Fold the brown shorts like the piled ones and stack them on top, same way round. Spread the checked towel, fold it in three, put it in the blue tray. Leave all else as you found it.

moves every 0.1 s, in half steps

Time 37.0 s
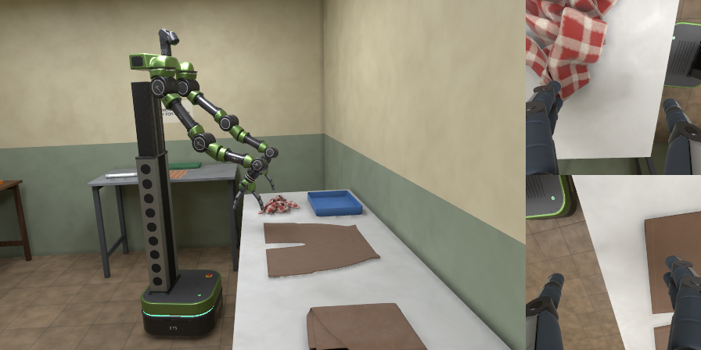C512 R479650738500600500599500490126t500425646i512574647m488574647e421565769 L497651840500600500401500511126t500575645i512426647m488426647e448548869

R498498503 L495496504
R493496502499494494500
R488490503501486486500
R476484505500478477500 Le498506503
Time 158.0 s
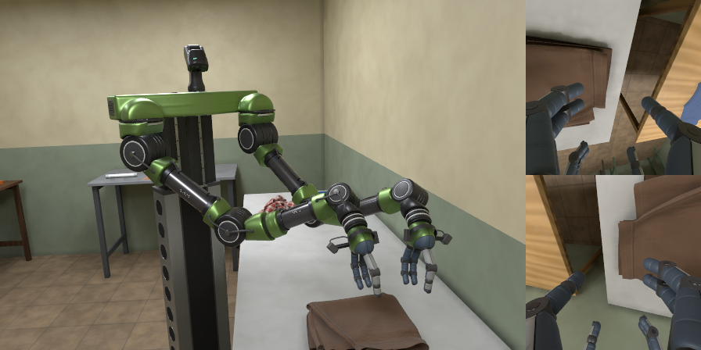C512 R565624470516595474492527596074t500454646i512546646m488546646e477601530 L597624473489595472508473404074t500546645i512454647m488454647e546603566

R497440500e502442497 L497440500e502444497
R497446500e502444497 L497446500e502444497
R497450500e502446497 L497448500e501446498
R497448500e502446497 L497448500e501446498
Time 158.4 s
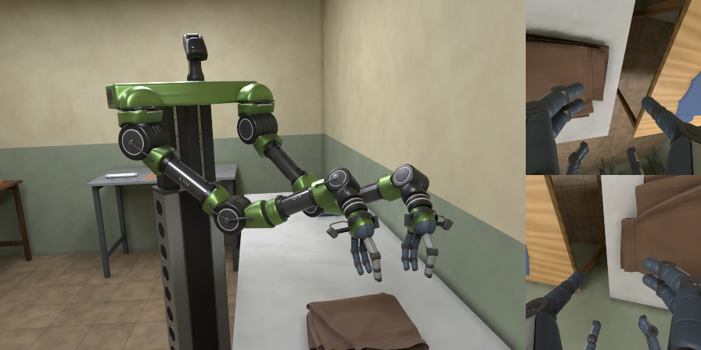C512 R565615470516595474492527596074t500454646i512546646m488546646e477592530 L597615473489595472508473404074t500546645i512454647m488454647e546594566

R497450500e502446497 L497448500e501448498
R494448501e502446497 L497448500e501448498
R494450501e501448498 L496448502e501448498
R494450501e501448498 L496450502e501448498
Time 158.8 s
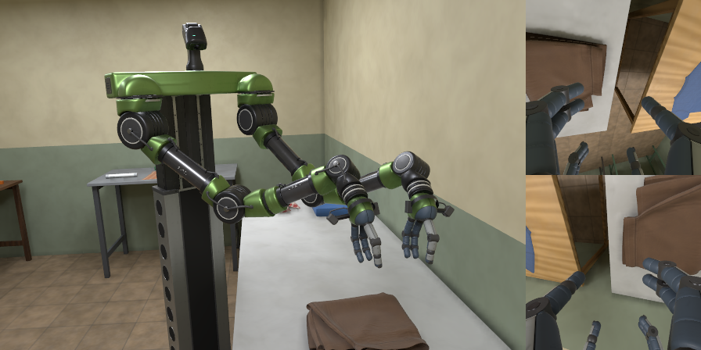C512 R565605470516595474492527596074t500454646i512546646m488546646e477583530 L597605473489595472508473404074t500546645i512454647m488454647e546585566

R497448500e502446497 L496448502e501446498
R497448500e502446497 L497448500e501446498
R497450500e502446497 L497448500e501446498
R496450502e502446497 L497448500e501446498
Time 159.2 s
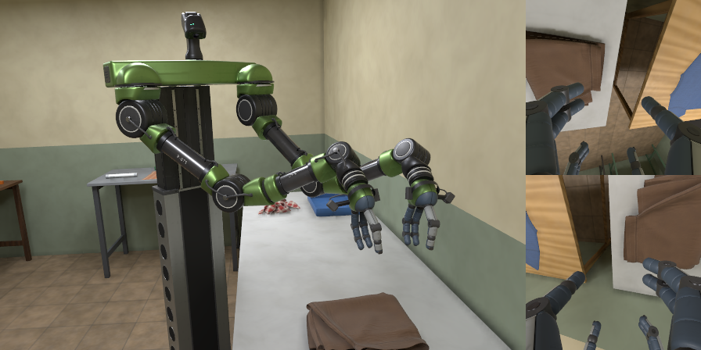C512 R565596470516595474492527596074t500454646i512546646m488546646e477574530 L597596473489595472508473404074t500546645i512454647m488454647e546576566

R496450502e502446497 L497450500e501446498
R496448502e502446497 L496448502e501446498
R497448500e502446497 L496448502e501446498
R497448500e502446497 L496448502e501446498
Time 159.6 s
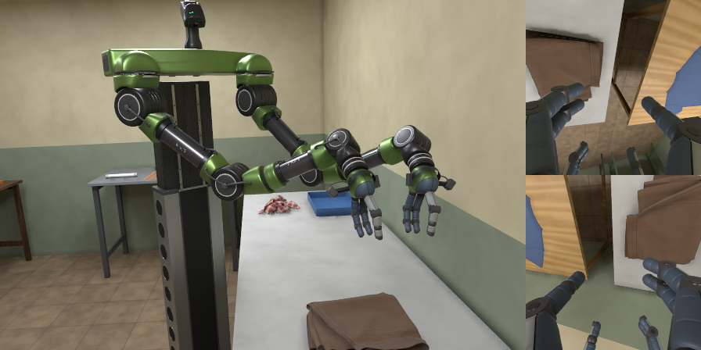C512 R565588470516595474492527596074t500454646i512546646m488546646e477566530 L597588473489595472508473404074t500546645i512454647m488454647e546567566

R497448500e502444497 L497448500e502446497
R496450499e502446497 L497450500e501446498
R494448501e502446497 L496448499e502446497
R494450501e502446497 L494448501e501446498
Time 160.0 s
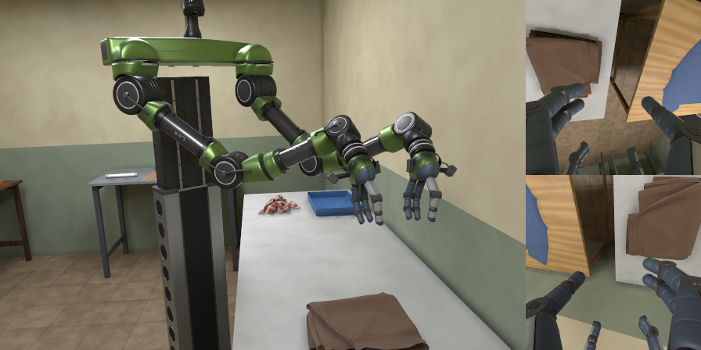C512 R565579470516595474492527596074t500454646i512546646m488546646e477557530 L597579473489595472508473404074t500546645i512454647m488454647e546558566

R496448502e502444497 L494448501e501446498
R496452502e502446497 L496452502e501446498
R497460500e501448498 L497460500e500448500
R497472500e500460497 L497470500e500460500
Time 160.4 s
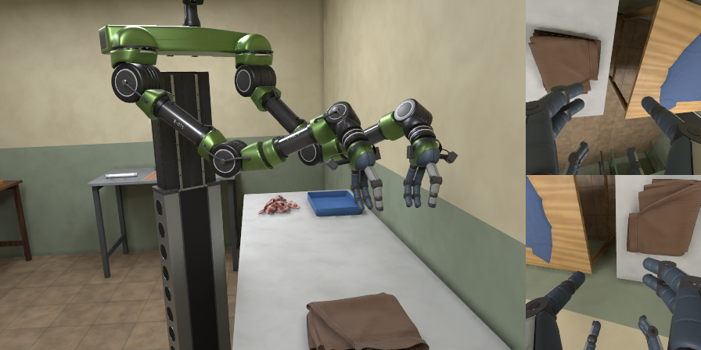C512 R565571470516595474492527596074t500454646i512546646m488546646e477548530 L597571473489595472508473404074t500546645i512454647m488454647e546550566

R497482500e502474497 L496482502e501474498
hold
hold
L497496500
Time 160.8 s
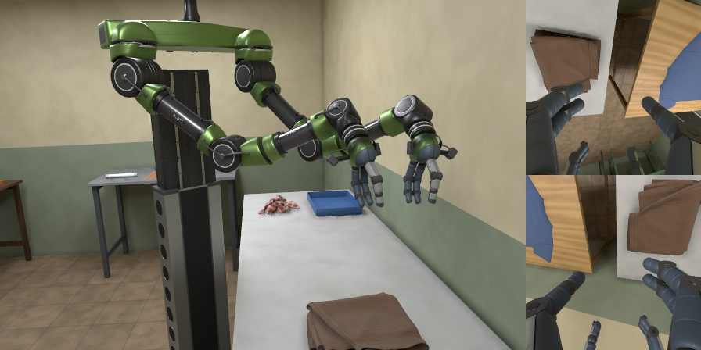C512 R565569470516595474492527596074t500454646i512546646m488546646e477546530 L597569473488595472508473404074t500546645i512454647m488454647e546547566

hold
R494496501
Lt500499500
R488502499501502498500 L495502506501502496500t500497500i500501500m500502500
R482508494505506496500 L493514512503506492500t500494500i500504500m500505500
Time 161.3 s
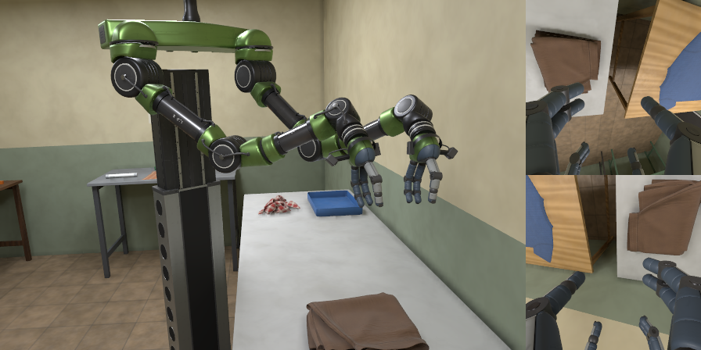C512 R565569470516595474492527596074t500454646i512546646m488546646e476546530 L597569473489596472507473404072t500544645i512455647m488455647e546547566

R474516491510508493500 L493524520507510488500t500497500i500502500m500502500
R468518489512510491500 L492528524509512484500t500492499i500507499m500506499
R464522488513512490500 L491532528510514483500t500502500i500501500m500501500
R462524487513514490500i500499500 L490536530513516482500t500502500i500501500
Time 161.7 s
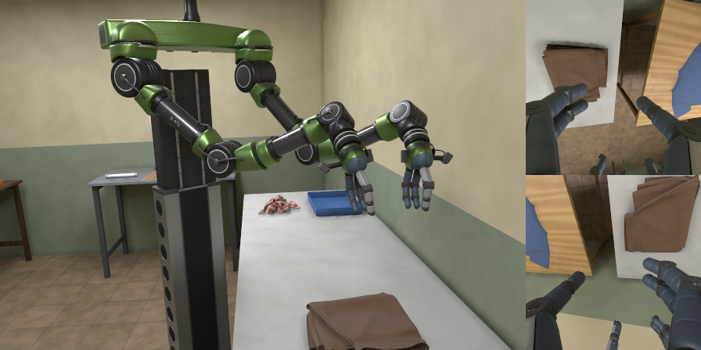C512 R561572468519596479499521598074t500454646i512546646m488546646e473549528 L596574477495597477499477403062t500539645i512459646m488460646e543551568

R462522487514514488500 L490538533513518482500
R458524486514516488500 L489540534513520480500t500501500i500501500m500501500
R455526486514516488500 L488542536513522480500t500499500m500501500
R452528487514518488500 L488542536513522480500
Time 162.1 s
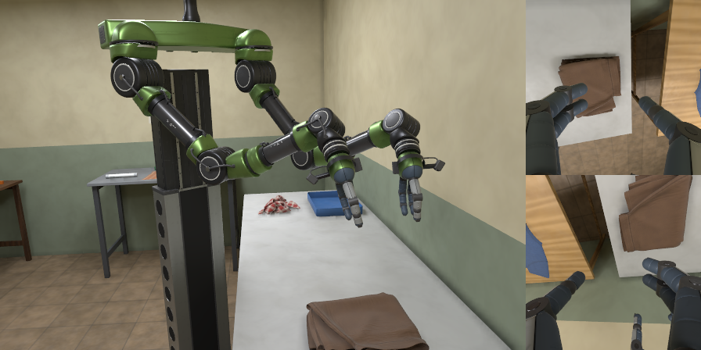C512 R554577466525596485509513599074t500454646i512545646m488546646e468553527 L595582483505599485485486402066t500542645i512459647m488459647e540555571

R451528485515518486500 L488542539515524481500t500497500i500502500m500502500
R451528485516520485500 L487544540516526479500t500493500i500505500m500505500
R448528486516520485500 L486546542516526479500t500497500i500503500m500503500
R447528487518522486500m500499500 L485548544516528479500t500491499i500507499m500507499
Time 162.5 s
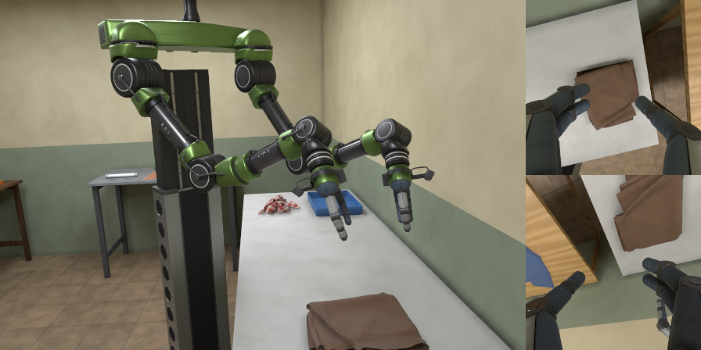C512 R545583463533594492523500597074t500454646i512545646m488546646e461559525 L594591491517598493468499405058t500537645i512462647m488462647e536560574

R444530488519522485500 L486546545516530479500t500501500i500501500m500501500
R444530488518522483500 L486546545517532480500t500501500
R441530488518524483500 L483548545516532482500
R440530490519524485500 L482550547516534482500t500501500i500500501m500500501
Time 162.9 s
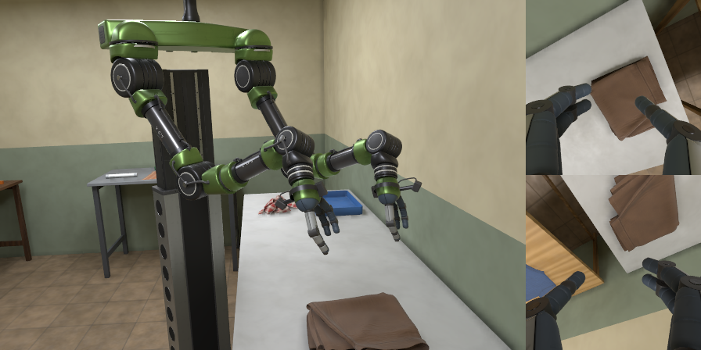C512 R537588461540592497534488593074t500454646i512545646m488545646e453564525 L592599498526596498453511413056t500537645i512464647m488464647e531565578

R440528490519524485500 L479550547516534482500i500501500m500501500
R440526490518526483500 L479550547516536485500t500499500m500501500
R439526491518526483500 L479548547516536485500t500497500i500502499m500502499
R438528493519526482500t500501500i500499500m500499500 L479548547515538486500t500493499i500505499m500505499
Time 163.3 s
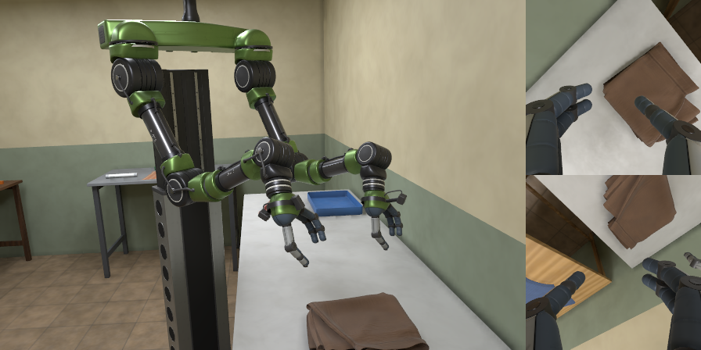C512 R526593459550587500548472583074t500454646i512545646m488545646e444569525 L589609507537593501435527429053t500536645i512465646m488465646e526569584

R439526494519526482500 L478548549517538488500t500498500i500502500m500502500
R439526494519528482500 L477548547516540489500
R438524496518528483500 L475548549516540489500
R437524497518528483500 L474548548514540491500t500500501m500501500
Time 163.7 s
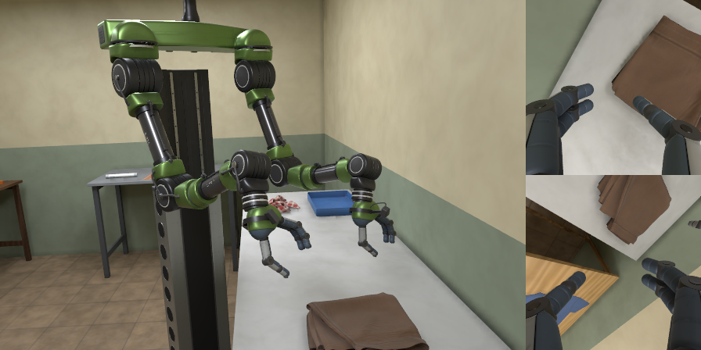C512 R515598457559580501557457570072t500455646i512544646m488544646e435573527 L585618515544590500422537450050t500534645i512467647m488467647e521574590

R438522498518528483500 L474546548515540494500t500497500i500502500m500502500
R438522498519528482500 L472546547515540494500t500493499i500505499m500505499
R440522500519528482500 L472546547514540495500t500497500i500502500m500502500
R440520500518528483500 L471546548512542497500t500499500
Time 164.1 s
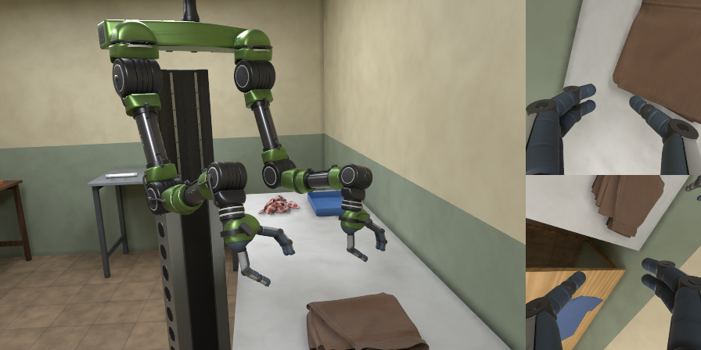C512 R506602457567574499562445556072t500455646i512544646m488544646e427576531 L581625522546589497415543471043t500530645i512470646m488470646e516577596

R442520501518528483500 L471544548513540500500t500502501i500500501
R443516502518528483500 L469544547513540500500t500501500
R445516503518526483500 L469542544512540501500i500502500m500501500
R445516503516526485500 L469540544512540501500t500499500i500501500
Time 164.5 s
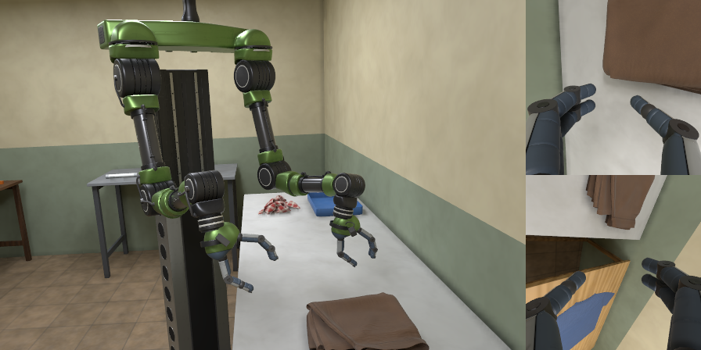C512 R496605457574567495564433539072t500455646i512544646m488544646e420579536 L576633530545589492411545496044t500531645i512469647m488469646e511579602

R446516505515526484500 L468540546512538504500t500497500i500502500
R446514505515526484500 L468538546511536506500t500493499i500505499m500505499
R449512504515526484500 L467538543511536506500t500497500i500503500m500502500
R451512505515524486500i500499500m500499500 L469536541510536507500t500492498i500507499m500507499
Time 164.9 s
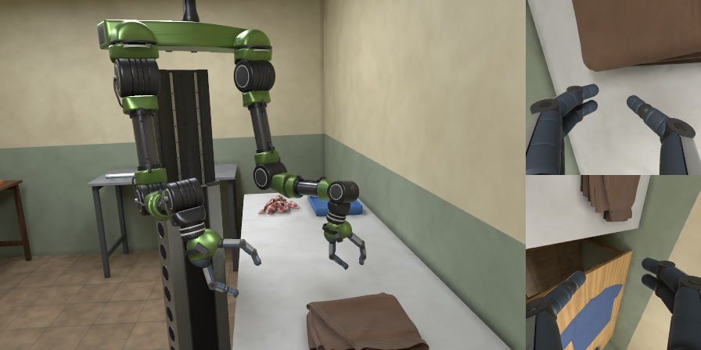C512 R486608457579560488561423520072t500455646i512544646m488544646e414581541 L569641539539591487412541523036t500526645i512473646m488472646e507580607

R455510506515524486500t500501500 L469534541508534506500t500502500i500501500m500501500
R455510506514522485500 L469534541508532509500t500501500
R458510506512522487500 L470532540507530508500t500503501m500500501
R460510507512520487500 L471530538508530509500i500500501m500499501
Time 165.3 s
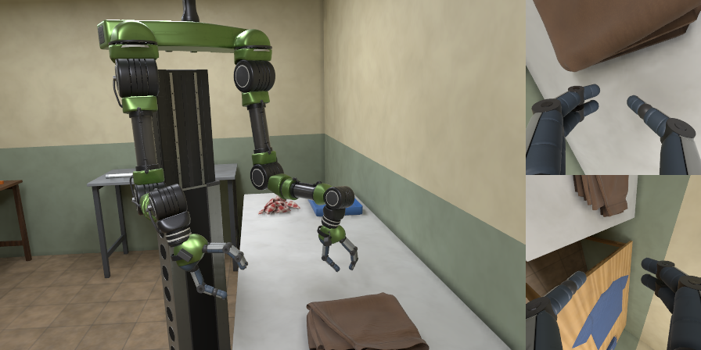C512 R479610457582554481556417505071t500456646i512544646m488544646e410581546 L564647545532593484416536542035t500527645i512474646m488474646e504581611

R462506507511520488500 L471528538507528508500t500499500i500501500m500501500
R464506508511518488500 L473524535506526509500t500493499i500506499m500505499
R465506506511518488500 L475524533506524509500t500497499i500502499m500503499
R467506507510516490500 L474522531506522509500t500492498i500506499m500507499
